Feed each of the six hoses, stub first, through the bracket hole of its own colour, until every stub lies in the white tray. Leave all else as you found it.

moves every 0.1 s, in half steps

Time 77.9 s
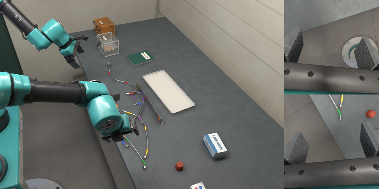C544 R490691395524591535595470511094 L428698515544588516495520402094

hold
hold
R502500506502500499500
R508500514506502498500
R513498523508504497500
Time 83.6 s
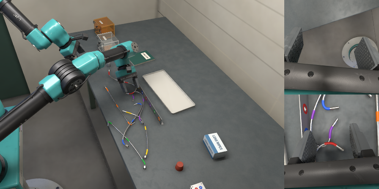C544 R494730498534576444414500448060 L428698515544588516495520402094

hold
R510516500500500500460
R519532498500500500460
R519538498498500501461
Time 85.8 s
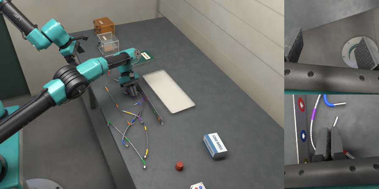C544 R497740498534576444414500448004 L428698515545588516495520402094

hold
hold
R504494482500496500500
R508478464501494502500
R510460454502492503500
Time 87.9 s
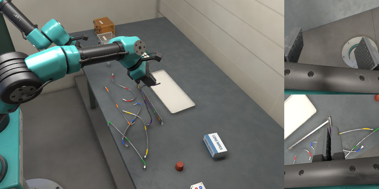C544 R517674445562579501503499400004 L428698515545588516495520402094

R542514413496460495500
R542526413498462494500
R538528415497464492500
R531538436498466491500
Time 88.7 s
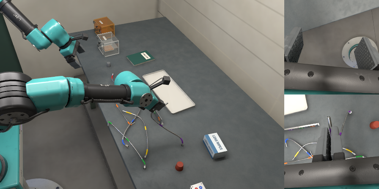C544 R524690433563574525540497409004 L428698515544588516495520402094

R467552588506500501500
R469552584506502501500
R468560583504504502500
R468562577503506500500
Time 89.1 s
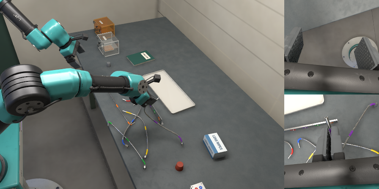C544 R517703451563573526539500408004 L428698515544588516495520402094

R468566577500508500500
R470566573500514500500
R472566569500520500500
R475564562500534500500
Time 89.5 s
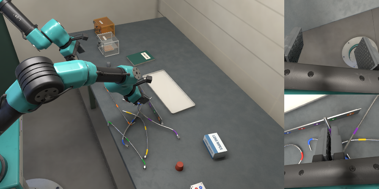C544 R511717467566573519527500404004 L428698515544588516495520402094

R477564553498544501500
R483560541499544498500
R486560528499538498500
R492556516499522498500
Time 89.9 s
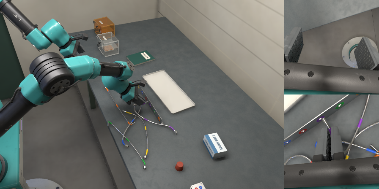C544 R507730474569573498498500400004 L428698515544588516495520402094

R496550505
R498530501
hold
hold
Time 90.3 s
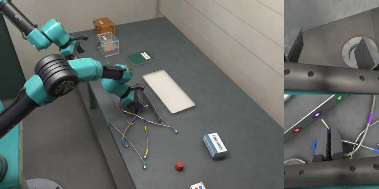C544 R507736475569572497497500400004 L428698515544588516495520402094

hold
hold
hold
R500504503
R501508504
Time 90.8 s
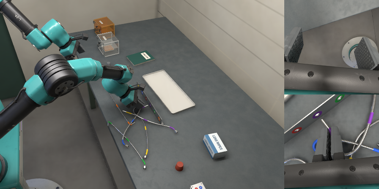C544 R507736475569572498497500400004 L428698515545588516495520402094

R501506504
hold
hold
hold
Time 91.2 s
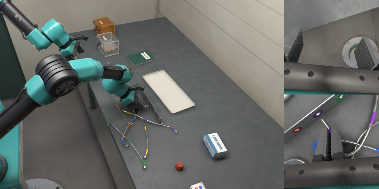C544 R507737476569572497497500400004 L428698515544588516495520402094

R508500504
R513500507
R516500508
R516498508500498497500
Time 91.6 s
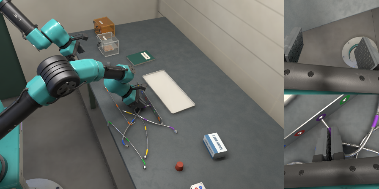C544 R510736477569572497497500400004 L428698515544588516495520402094

R516500505501488492500
R519500505502478486500
R520498507501470489500
R518494507499468496500
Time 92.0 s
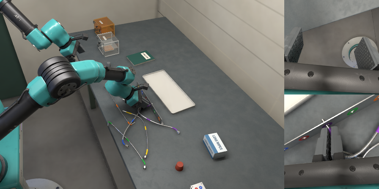C544 R514736478573567508511500401004 L428698515544588516495520402094

R512494503500478500500
hold
hold
hold
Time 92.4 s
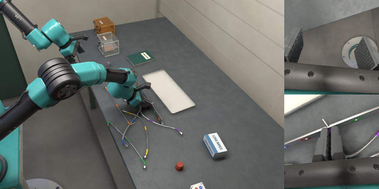C544 R515736479572567516521500402004 L428698515545588516495520402094

hold
R500500500500500500510
hold
hold
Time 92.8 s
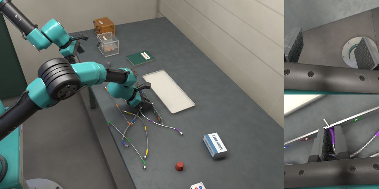C544 R515736479572567516521500402014 L428698515544588516495520402094

hold
hold
R500474500500500500512
R501450502500500503500
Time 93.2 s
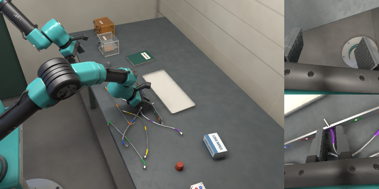C544 R515734479572567515521500402023 L428698515544588516495520402094

R508456504495496514500
R518478507489492526500
R523490507487490530500
R523496510488486534500
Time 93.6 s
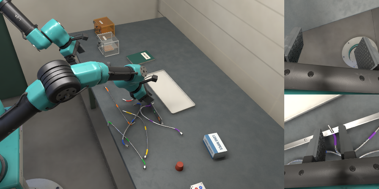C544 R518727480561578513525497403026 L428698515545588516495520402094

R526502511489484539500
R527512512488482544500
R527518512488482544500
R520530510493484533500
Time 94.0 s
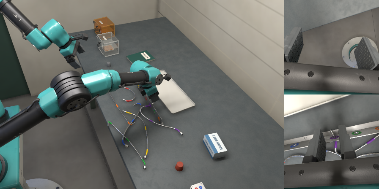C544 R523729483532594511538498407026 L428698515545588516495520402094

R509540506498492517500
R502544503499498506500
R501544502
R502530499
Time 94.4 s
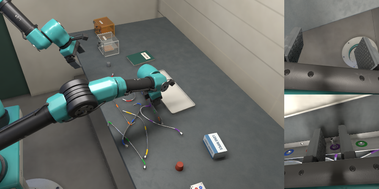C544 R525738484524597510541500409026 L428698515544588516495520402094

hold
hold
hold
R500500500500500500474
hold
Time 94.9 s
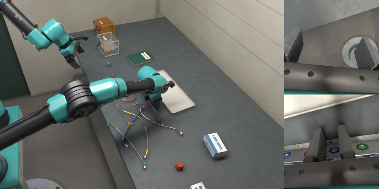C544 R525739483524597511541500409020 L428698515544588516495520402094

hold
hold
hold
hold
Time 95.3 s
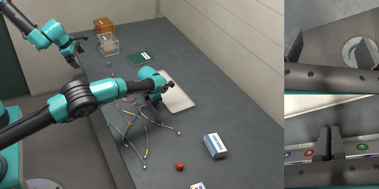C544 R525739483524597511541500409005 L428698515544588516495520402094

hold
hold
R504500502
R511498504
R518492507502504493500
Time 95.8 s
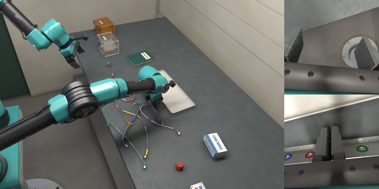C544 R526739484524596511541500409005 L428698515544588516495520402094

R522484509502506486500
R529476515501510479500
R537476522502512473500
R546476530506516468500
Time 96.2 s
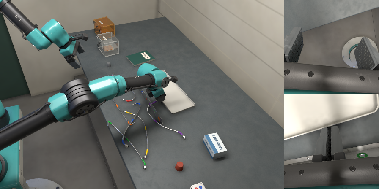C544 R533734487541591510533495406005 L428698515544588516495520402094

R554480537508516464500
R556484540508516461500
R556484540510516460500
R555486539510516460500
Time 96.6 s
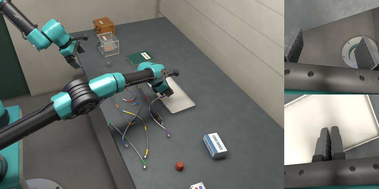C544 R545731496565575509521494402005 L428698515544588516495520402094

R556488537511516459500
R555490539513514457500
R551496537512512460500
R537512525508510471500
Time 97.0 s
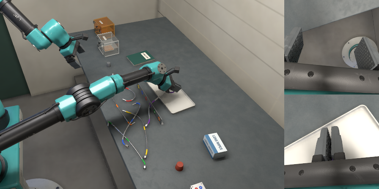C544 R556730503584554508510499400005 L428698515544588516495520402094

R521528514505506481500
R510522507
hold
hold
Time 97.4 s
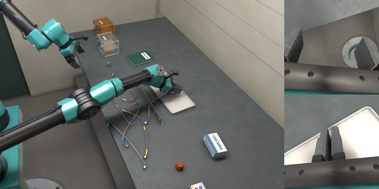C544 R558733504587548507508500400005 L428698515544588516495520402094

hold
hold
R500500500500500500521
hold
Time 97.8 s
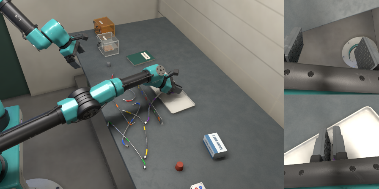C544 R558733504587548507508500400014 L428698515544588516495520402094

hold
hold
hold
hold
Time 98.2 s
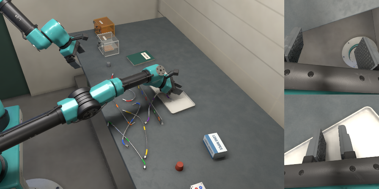C544 R558733504587548507508500400026 L428698515544588516495520402094

hold
hold
hold
hold
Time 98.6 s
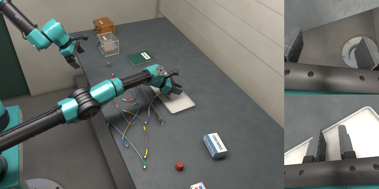C544 R558733504587548507508500400026 L428698515544588516495520402094

hold
hold
hold
hold
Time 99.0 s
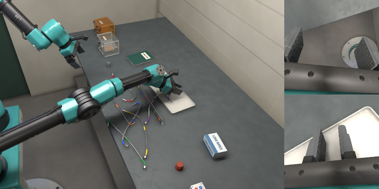C544 R558733504587548507508500400026 L428698515544588516495520402094

hold
hold
hold
hold
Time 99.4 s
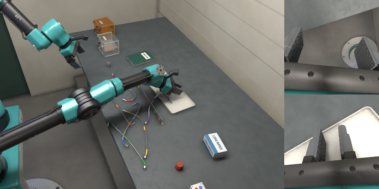C544 R558733504587548507508500400026 L428698515544588516495520402094

hold
hold
R486460495502502503518
R470422490508506507500
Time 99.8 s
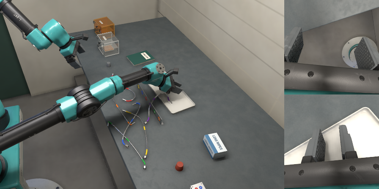C544 R556727504587549507507502400033 L428698515544588516495520402094

R456426486518518517500
R451470485526530531500
R449490486531536534500
R450500488530538533500
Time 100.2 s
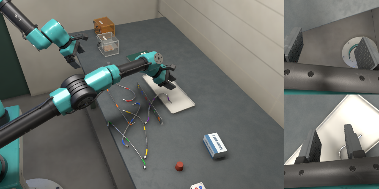C544 R546720501576565500483520404044 L428698515544588516495520402094

R449506489527542532500
R449506489524544532500
R446506488523544530500
R447506487519546528500
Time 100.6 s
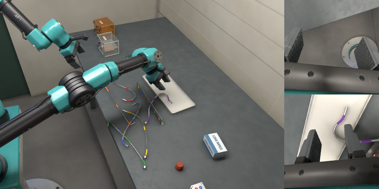C544 R535721498558581491448529420044 L428698515544588516495520402094

R444508490516550528500
R444508490515552526500
R444506490511554524500
R443504491508554524500
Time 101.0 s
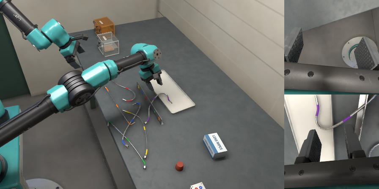C544 R523721496537591481417523449044 L428698515544588516495520402094

R440506493505554524500
R441502492503556520500
R441504495499556518500
R440502493495556519500
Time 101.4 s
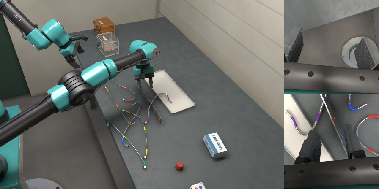C544 R510721494514595472401511488044 L428698515544588516495520402094

R439504496491556517500
R440506498489554516500
R440512498485554514500
R445524497484552512500
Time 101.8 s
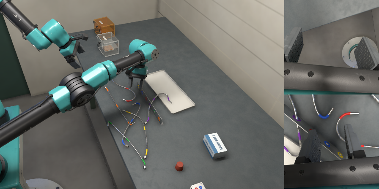C544 R497723493491592462404502528044 L428698515544588516495520402094

R462550499487536510500
R479570499492520506500
R490554500
R497518500
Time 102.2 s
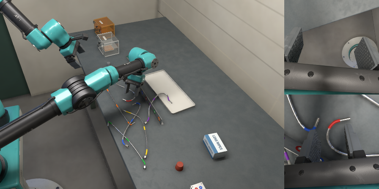C544 R493733493483590460408500540044 L428698515544588516495520402094

R500502500500502500500
hold
R500500500
R502500499500500500474
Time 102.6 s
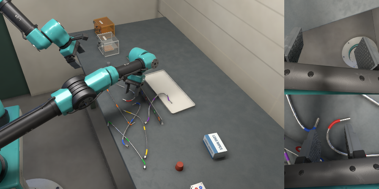C544 R493734493482590460409500541044 L428698515544588516495520402094

R504512489500504500500
R510524480500508500500
R510526480
R506524488501504502500
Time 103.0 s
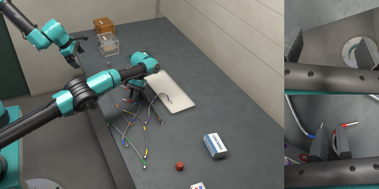C544 R495738490481590461410500544018 L428698515545588516495520402094

R502522496
R499520498
R500510500
hold
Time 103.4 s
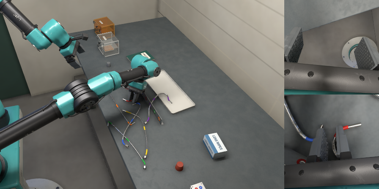C544 R495741489480590461411500545018 L428698515545588516495520402094

R500502500
hold
hold
R500502500500500500482
hold
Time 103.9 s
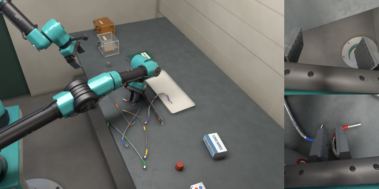C544 R495741489480590461411500545012 L428698515544588516495520402094

hold
hold
hold
hold
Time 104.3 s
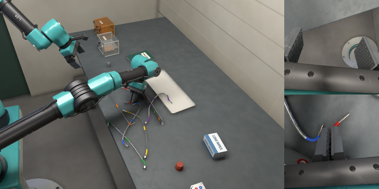C544 R495741489480590461411500545005 L428698515544588516495520402094

R501470502508476501500
R504440505518454501500
R505422506522444499500
R506428505517444499500
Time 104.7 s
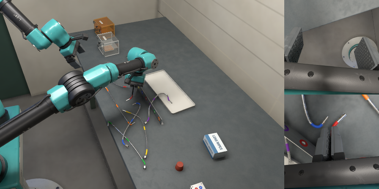C544 R496729490492594467401496513004 L428698515544588516495520402094

R506430508515444496500
R505440514514442495500
R503446518511442494500
R505452519508442494500
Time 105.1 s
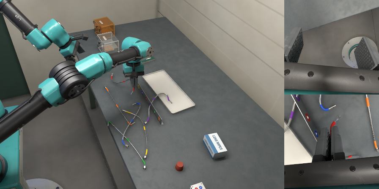C544 R497716493507597476405500470004 L428698515544588516495520402094

R504458522507440492500
R502464526506440491500
R502466526503442490500
R501470527499444488500
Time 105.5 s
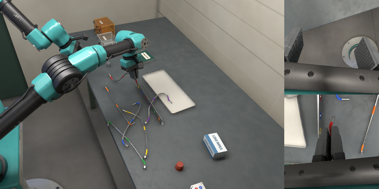C544 R497708499523596485427507432004 L428698515544588516495520402094

R497472530497442487500
R497474532496444485500
R497474532493444485500
R496474534492444483500
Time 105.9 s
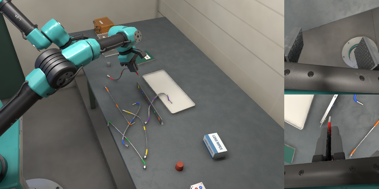C544 R497703506537593494464509407004 L428698515544588516495520402094

R496476528490444480500
R495480524489446479500
R497496502486454478500
R501514479486462475500
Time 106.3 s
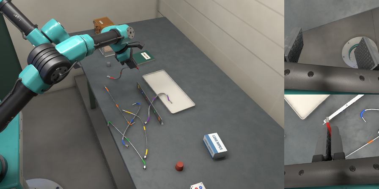C544 R496700508553585503502502400004 L428698515544588516495520402094

R506540452493482480500
R510566434497506487500
R512578433501528494500
R509576443500542500500
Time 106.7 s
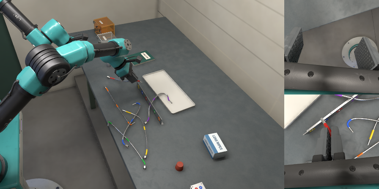C544 R498715495559580497493501400004 L428698515545588516495520402094

R504562456500552503500
R503546468500558503500
R500532477498560501500
R498526481497560500500
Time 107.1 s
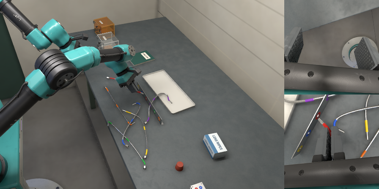C544 R499724488552581473453500412004 L428698515544588516495520402094

R496530485498558497500
R497538487495548494500
R497546492495528496500
R499546498499510498500
